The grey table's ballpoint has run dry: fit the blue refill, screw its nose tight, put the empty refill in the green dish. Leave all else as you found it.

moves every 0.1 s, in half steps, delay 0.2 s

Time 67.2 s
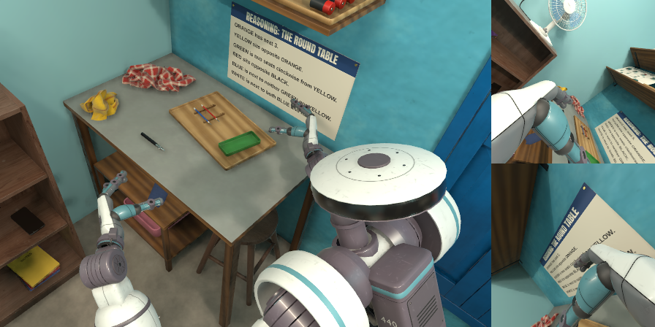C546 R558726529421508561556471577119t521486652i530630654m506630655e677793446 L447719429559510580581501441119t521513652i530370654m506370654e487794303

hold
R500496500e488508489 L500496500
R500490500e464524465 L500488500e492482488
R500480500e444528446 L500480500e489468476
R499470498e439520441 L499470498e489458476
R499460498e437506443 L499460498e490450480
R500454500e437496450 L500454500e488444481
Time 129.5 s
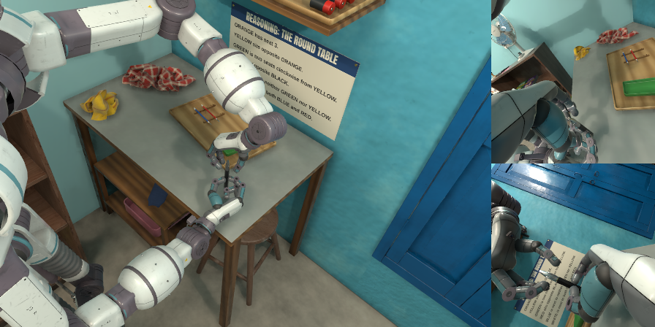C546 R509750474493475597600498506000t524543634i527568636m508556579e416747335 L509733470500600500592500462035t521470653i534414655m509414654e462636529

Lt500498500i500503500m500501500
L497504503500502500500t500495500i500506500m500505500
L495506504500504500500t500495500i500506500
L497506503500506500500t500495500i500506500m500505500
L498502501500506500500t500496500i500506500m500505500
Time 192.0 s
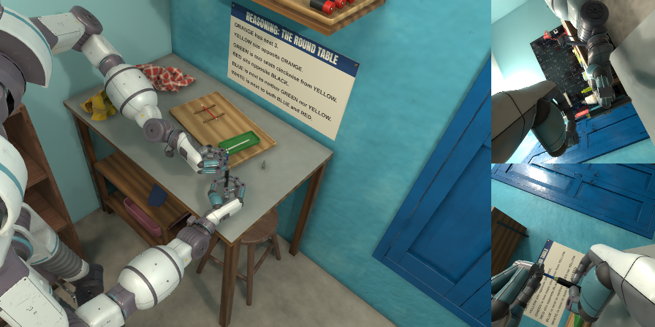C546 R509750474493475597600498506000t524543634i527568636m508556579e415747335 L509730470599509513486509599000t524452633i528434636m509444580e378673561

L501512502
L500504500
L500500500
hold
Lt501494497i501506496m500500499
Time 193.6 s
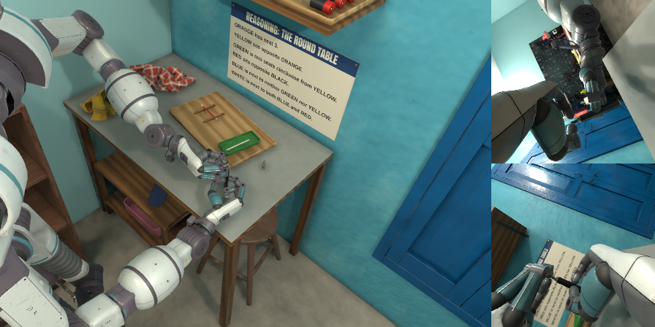C546 R509750474493475597600498506000t524543634i527568636m508556579e415747335 L509735470599509513486509599006t524461633i526424635m509446587e379675560

Lm500500503
Lt500499500
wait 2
L498500501
L489498499
L478494496
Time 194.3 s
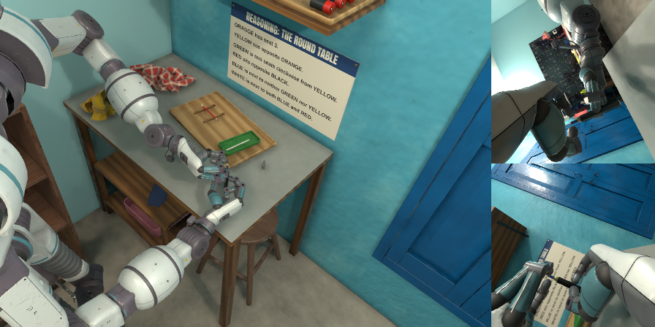C546 R509750474493475597600498506000t524543634i527568636m508556579e415747335 L509735470599509513486509599013t524465633i526418635m509446593e379675560

L461490495
L450486494
L443484492
L448486493
L467492495
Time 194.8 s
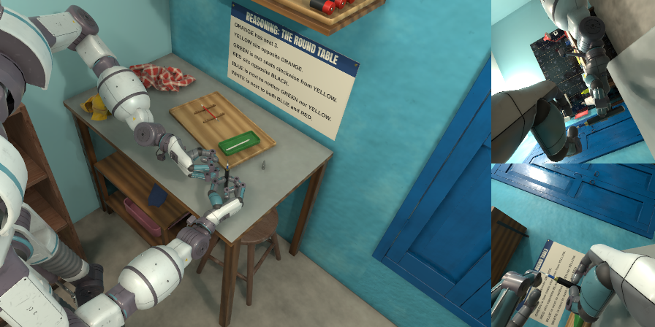C546 R509750473493475597600498506000t524543634i527568636m508556579e416747335 L500732469599510513486509599013t524465633i526418635m509446593e374672561

hold
hold
hold
hold
Lt501503505i499495507
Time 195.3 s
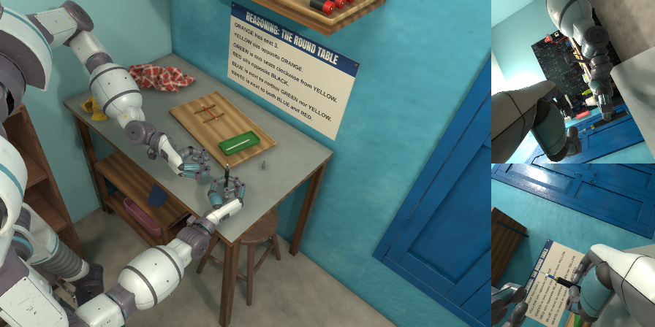C546 R509750474493475597600498506000t524543634i527568636m508556579e415747335 L494731469599510513486509599013t524465633i526418635m509446593e370669563

Lt501516515i497481516
Lt500533520i496464518
Lt501541513i498464510
Lt499532504i499473501
Lt497517498
hold
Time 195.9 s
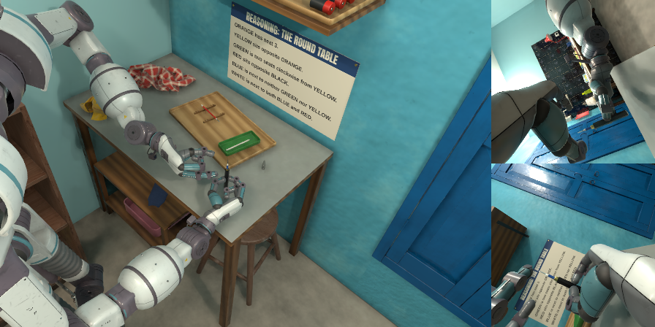C546 R509750474493475597600498506000t524543634i527568636m508556579e415747335 L494731469599509513486509599051t524489652i522389655m509446593e370669563

Lt498502499
L502498501499500502500t499496501i500502501
L511492507496496507500t500492501i500505501
L520484513495490512500t500489501i500508501
L531474520491484519500t500488501i500510501
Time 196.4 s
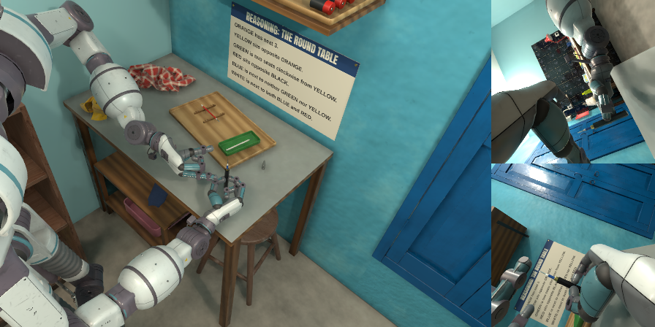C546 R509750474493475597600498506000t524543634i527568636m508556579e415747335 L494731469599510513486509599083t521513652i521372653m509446593e370669563

L537470525488482524500t500489500i500510500e517476508
L542466529485480527500t500489500i500510500
L547468532483478528500t500489500i500510500
L550478535482476530500t500489500i500510500
L553488537482476530500t500489500i500511500
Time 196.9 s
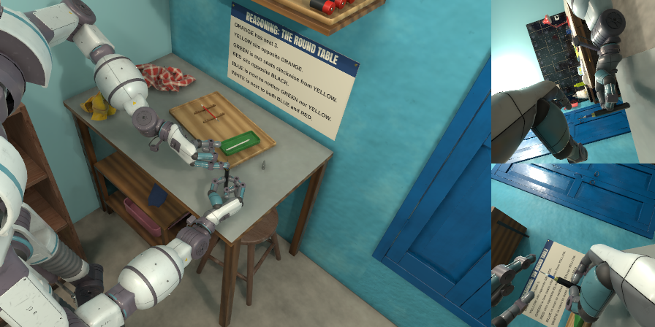C546 R509750474493475597600498506000t524543634i527568636m508556579e415747335 L503725475593529525471514595058t521495653i522387655m509446593e374664564

L553506538484478530500t500491500i500511500
L555522538486480529500t500491500i500511500
L553536537488482529500t500491500i500511500
L548546534491484526500t500491500i501510500e554496492
L543552531492486523500t500498500i500505500
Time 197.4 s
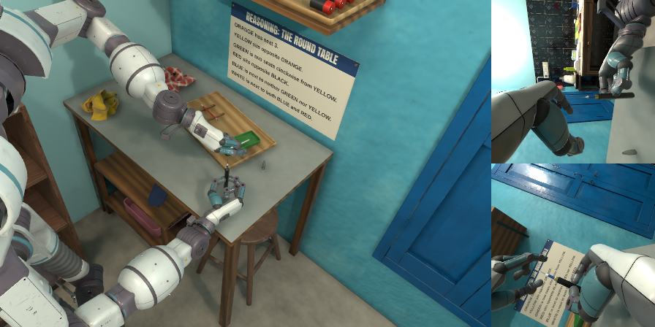C546 R509750474493475597600498506000t524543634i527568636m508556579e415747335 L516726485575556535448516584034t521480653i522404655m509446593e384661564

L540556530494486521500t500497500i500503500
L538560528494486523500t500500499
L540558528494486521500t501494499i501506499m500500498
L540556528494488521500t500498500i500501500m499500500
L539556526493488519500t500496500i500504500
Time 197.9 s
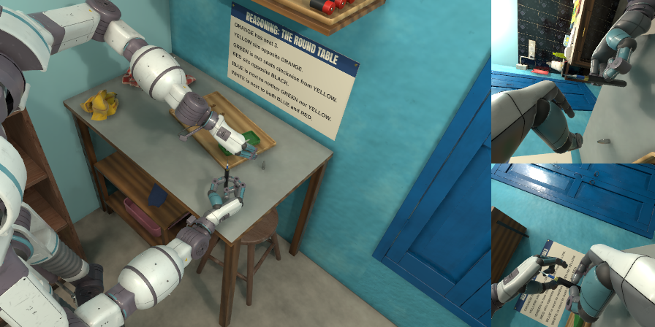C546 R509750474493475597600498506000t524543634i527568636m508556579e415747335 L527740493557572540435509576023t521472653i522413655m509446593e397662562

L534548523494488516500t500501501i500498501m500500501
L527540521494490514500t500501500
L522530517495492510500i500498500
L517524514496494507500
L511520507498496507500
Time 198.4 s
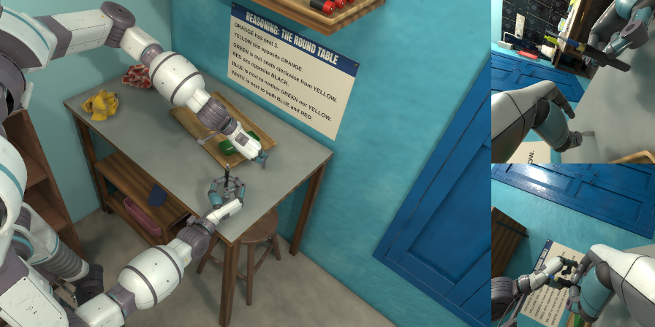C546 R509750474493475597600498506000t524543634i527568636m508556579e415747335 L535754500540582540427502568019t522470653i523415655m509446592e408665558

L510514505499496504500e517494495
L506508505499498502500e512494499
L502502501
hold
hold
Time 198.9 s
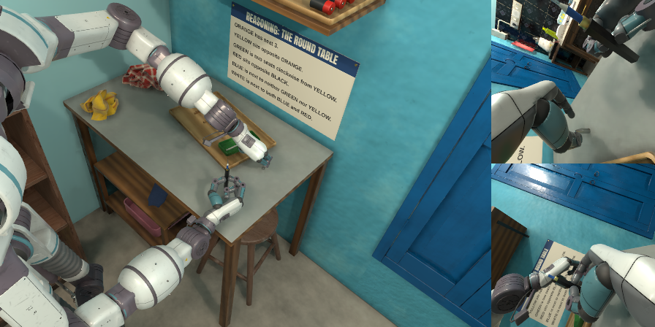C546 R509750474493475597600498506000t524543634i527568636m508556579e415747335 L538759502534585540424500565020t522470653i523414655m509446593e413665556

hold
hold
hold
L500502500
hold
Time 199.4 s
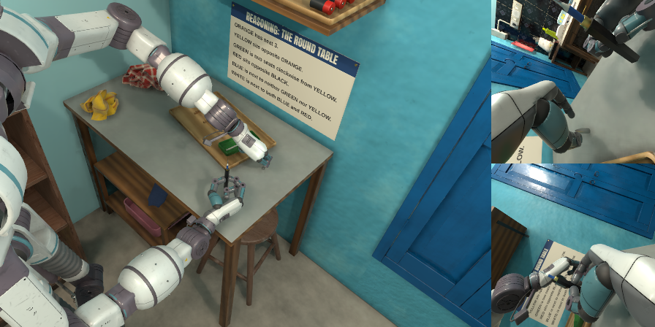C546 R509750473493475597600498506000t524543634i527568636m508556579e415747335 L538759503534585540424500565020t522470653i523414655m509446593e413665556

hold
hold
L504514507t500498500i500502500
L511530516
L514542521t500494499i500506499m500500498
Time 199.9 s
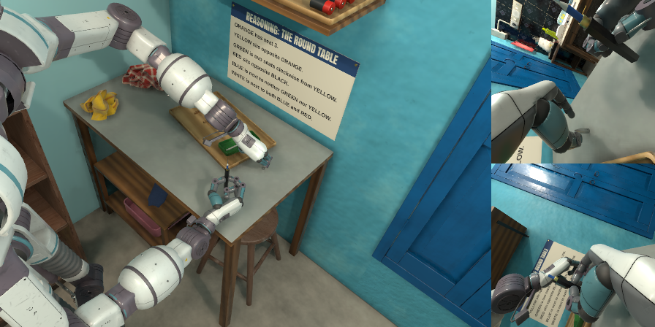C546 R509750474493475597600498506000t524543634i527568636m508556579e415747335 L538760503534585540424500565020t522470653i523414655m509446593e413665556

L517540522t500498500i500502500m500500501
L514534519t500496499i500505499m500500499
L510526514t500502501i500499501m500500501
L506514507t500501500
Lt500501501
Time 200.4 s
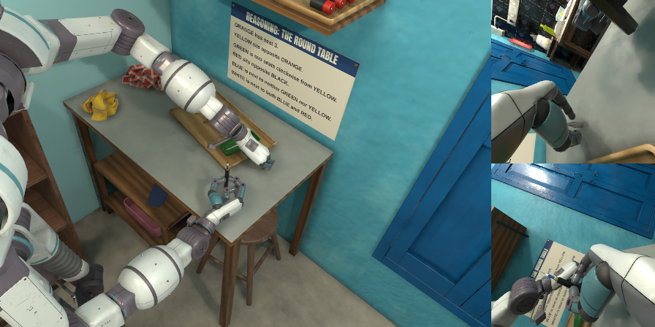C546 R509750474493475597600498506000t524543634i527568636m508556579e415747335 L542769508534585540424500565013t522466653i523419654m509446592e415669554

L501500502i500499500
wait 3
L500498500
hold
L501498502
hold
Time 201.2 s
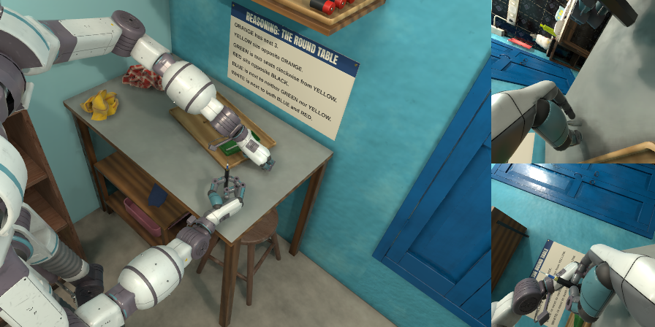C546 R509750474493475597600498506000t524543634i527568636m508556579e415747335 L543770508534585540424500565015t522467654i523417655m509446593e416670554

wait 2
L501500498t500496500i500505500
L503500497t500494500i501506500
Li501506500
Lt500495500i501506500
Lt499495500i500506500
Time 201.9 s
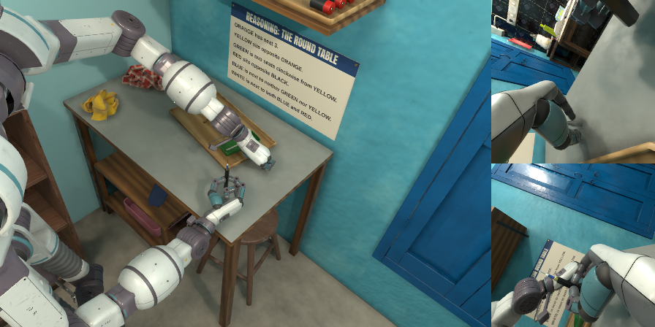C546 R509750474493475597600498506000t524543634i527568636m508556579e415747335 L543770508534585540424500565010t522464654i523420655m509446593e416669553

Lt499495500i500506500
Lt500495500i501506500
Lt500499500i500503500
Lt501496498i501505498
Lt501492497i501508497m500500497
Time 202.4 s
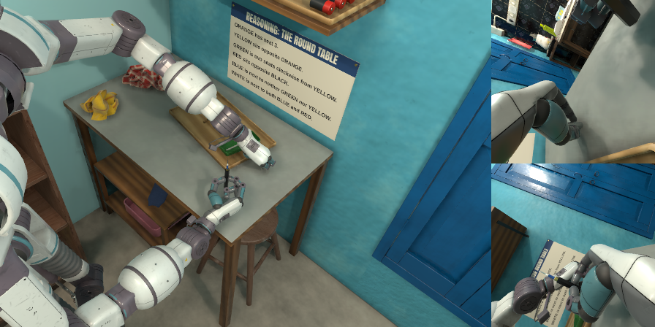C546 R509750474493475597600498506000t524543634i527568636m508556579e415747335 L543770508534585540424500565000t521458654i524428656m509446593e416669553

Lt501489496i502510496m500501496
Lt501490497
Lm500500496
Lm500500496
L500498500m500500496
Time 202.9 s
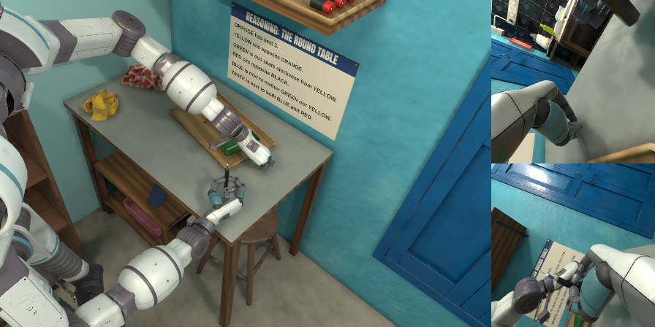C546 R509750474493475597600498506000t524543634i527568636m508556579e415747335 L543770508534585540424500565000t521456653i525429655m509447589e416669553

L500484500m500500496
L499464498
L496438495m500500496
L491422490500502500500e489452520
L485408484500504500500
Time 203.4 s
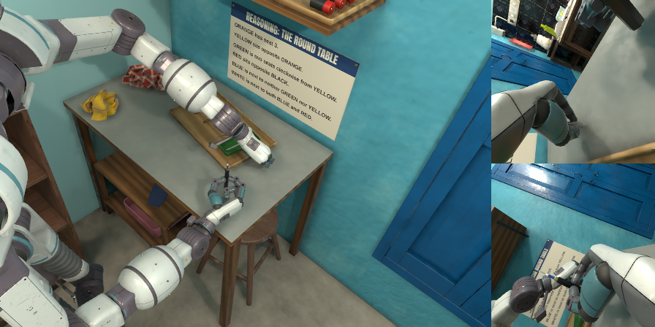C546 R509750474493475597600498506000t524543634i527568636m508556579e415747335 L543767508534585540424500565000t521456653i525429655m509446583e416668554

L477404480500506500500m500499498
L474402474498506501500
L474402474498508499500
L473402473498508499500e474450518
L468408468498508501500e475452516
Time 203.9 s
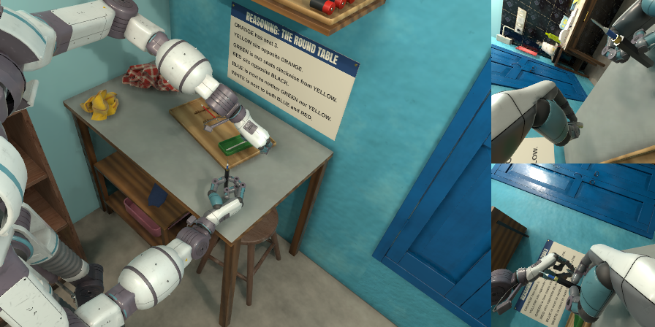C546 R509750473493475597600498506000t524543634i527568636m508556579e415747335 L539743504536585538427501568000t521456653i525429655m509445579e410655560

L458418456498512501500e473460514
L447434447498514499500e467472514
L436456438495518497500e466482512
L430474433495518497500
L428494432496520499500
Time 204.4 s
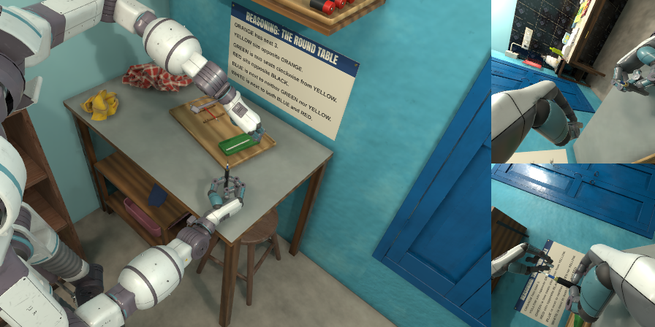C546 R509750473493475597600498506000t524543634i527568636m508556579e415747335 L529721493541585533434503575000t521456653i525429655m509445579e403645564

L432502433496520499500
L444506444496516499500
L456506457496512499500
L470504469498508499500
L479504479498506501500
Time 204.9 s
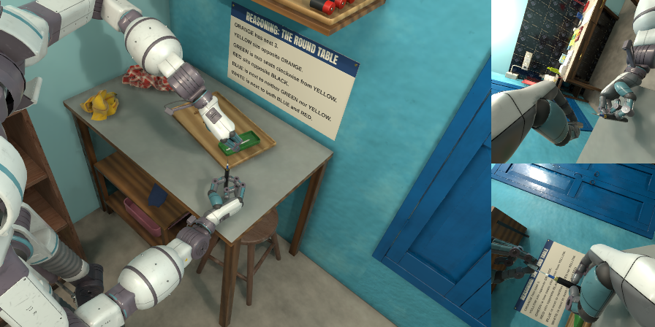C546 R509750474493475597600498506000t524543634i527568636m508556579e416747335 L513718477547585524446507584000t521456653i525429655m509445579e395645566

L488502489
L497500497t502491498m500499499
hold
hold
hold
